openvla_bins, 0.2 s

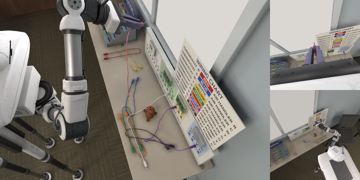R 5 -230 648, 82 3 57, 33 80 -50, 11. Base. Camera 1850, 0 -53 -85

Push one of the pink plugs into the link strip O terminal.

128 128 128 128 128 128 0 128 128 128
